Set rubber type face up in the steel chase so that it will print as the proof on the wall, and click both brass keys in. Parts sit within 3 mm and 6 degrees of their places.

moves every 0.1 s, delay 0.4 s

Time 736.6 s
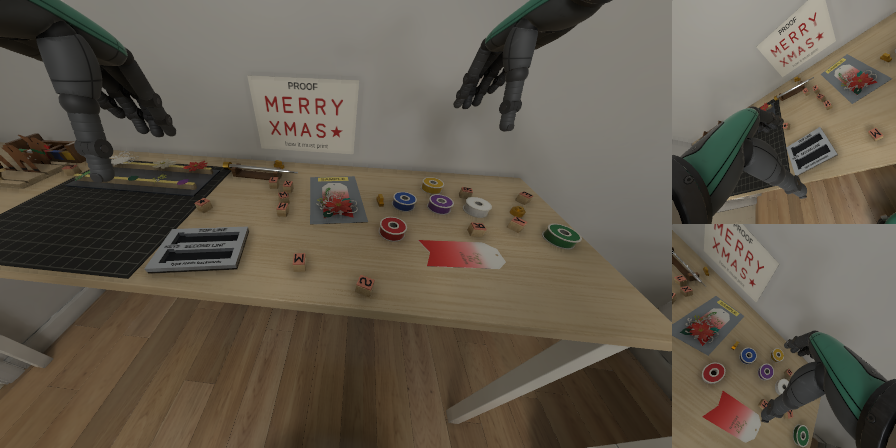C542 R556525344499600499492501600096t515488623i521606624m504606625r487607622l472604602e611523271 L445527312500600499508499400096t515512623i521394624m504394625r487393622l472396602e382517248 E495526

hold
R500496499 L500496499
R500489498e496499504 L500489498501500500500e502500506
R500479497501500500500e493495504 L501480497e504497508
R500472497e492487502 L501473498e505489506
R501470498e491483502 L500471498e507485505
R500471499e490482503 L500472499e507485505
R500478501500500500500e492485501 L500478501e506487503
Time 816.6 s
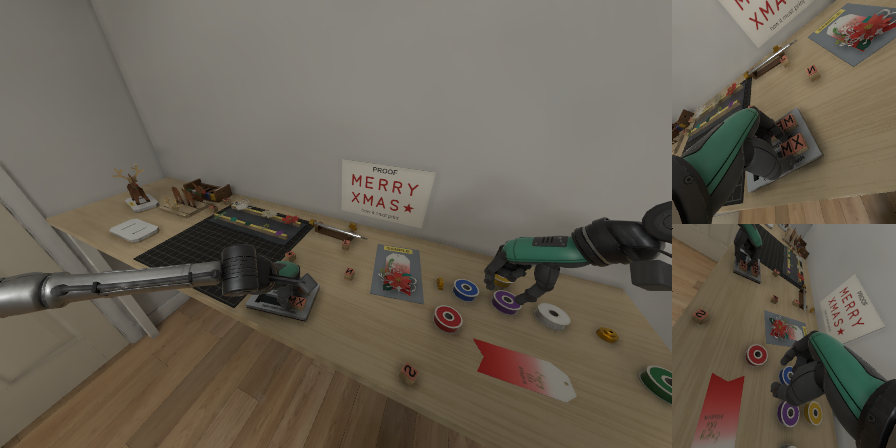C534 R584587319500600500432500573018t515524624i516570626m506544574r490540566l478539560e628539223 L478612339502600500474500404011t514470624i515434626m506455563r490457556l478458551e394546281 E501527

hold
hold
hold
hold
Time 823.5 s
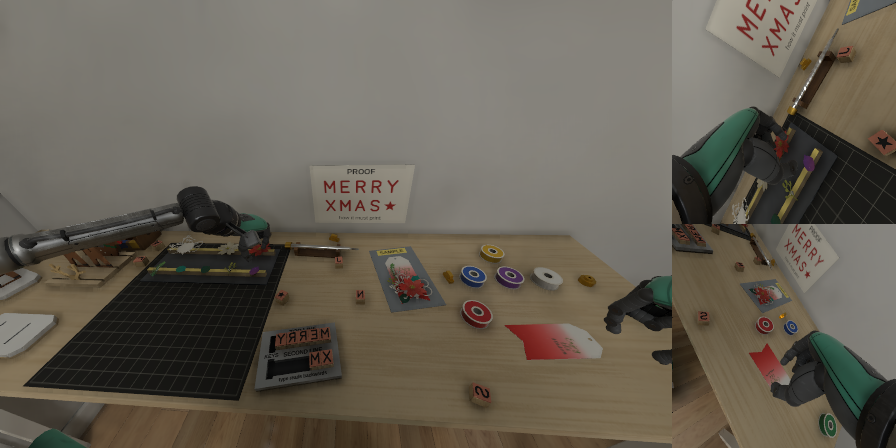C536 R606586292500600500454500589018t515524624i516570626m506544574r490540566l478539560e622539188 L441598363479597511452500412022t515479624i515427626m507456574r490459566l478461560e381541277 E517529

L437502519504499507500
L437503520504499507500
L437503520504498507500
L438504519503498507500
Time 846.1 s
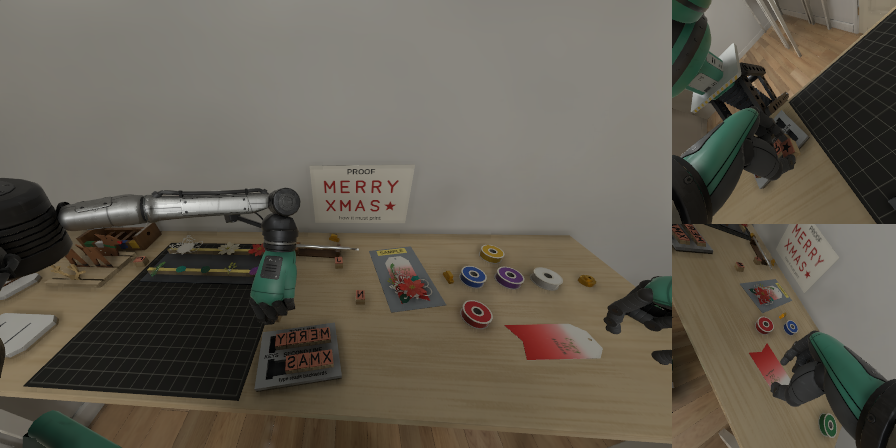C536 R606586292500600500454500589018t515524624i516570626m506544574r490540566l478539560e622539188 L466601317500600508512492599010t515470624i515434625m507456566r490460559l479460553e404536303 E517529

L501506490
L501502497500500499500t500491498r499498499l500499499
hold
hold
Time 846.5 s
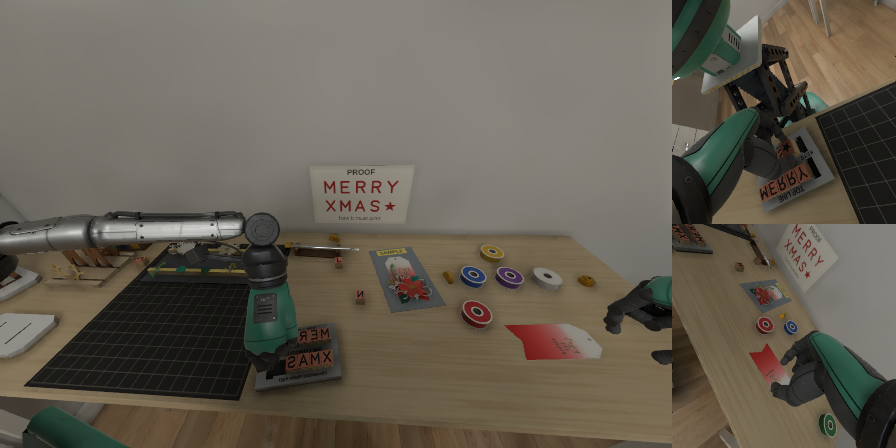C536 R606586292500600500454500589018t515524624i516570626m506544574r490540566l478539560e622539188 L468603299497599512488488599010t515470624i515434625m507455563r490459557l478459552e394537295 E517529

hold
L502504501499500500500
L504509502499501501500
L504511502
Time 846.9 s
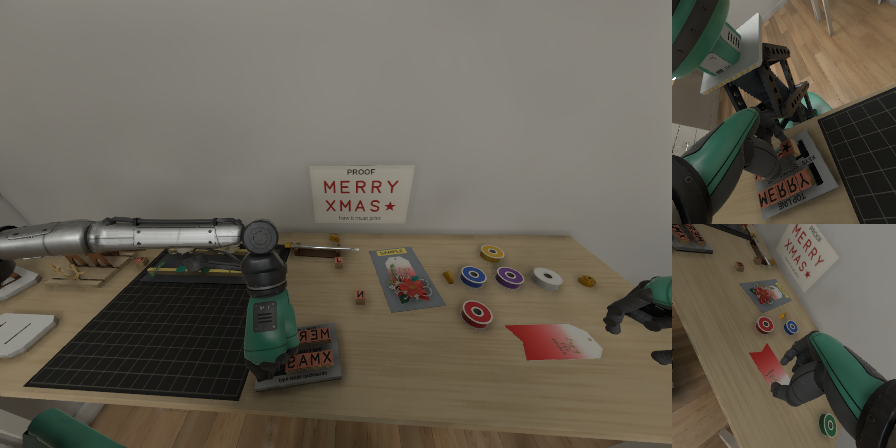C536 R606586292500600500454500589018t515524624i516570626m506544574r490540566l478539560e622539188 L468604298498599512488488599011t515470624i515434625m507455563r490457556l478458551e393537294 E517529

L503510501
L501508500
L500506499
L500504498
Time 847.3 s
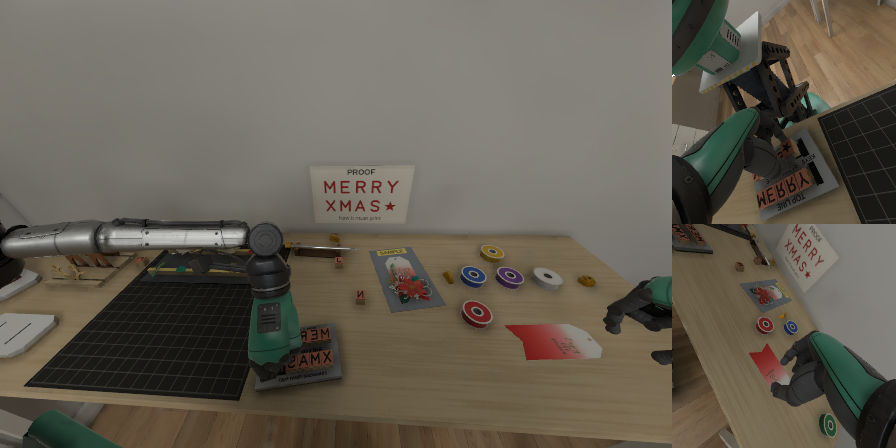C536 R606586292500600500454500589018t515524624i516570626m506544574r490540566l478539560e622539188 L469606299498599511489489599011t515470624i515434625m507455563r490457556l478458551e395537295 E517529

L501502497
L501501499497500499500
L500501501493500499500
L500503503491500499500
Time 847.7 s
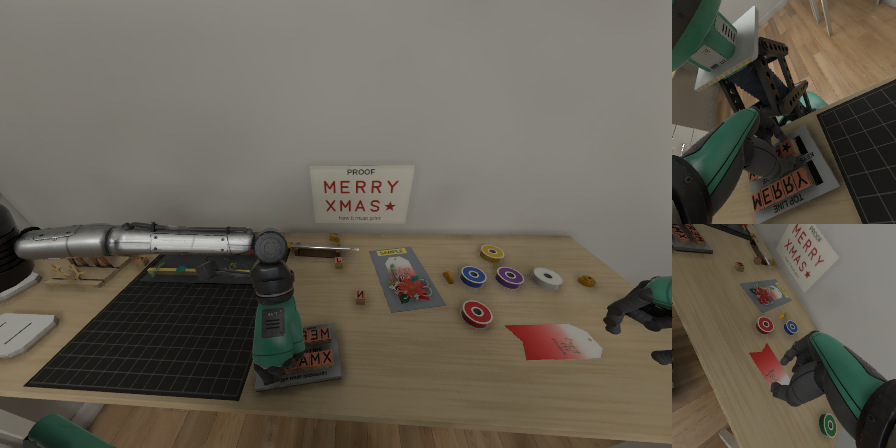C536 R606586292500600500454500589018t515524624i516570626m506544574r490540566l478539560e622539188 L470610299497599511489489599011t515470624i515434625m507455563r490457556l478458551e396538297 E517529

L501504503492500499500
L502503502495500499500
L502502501
L501501501
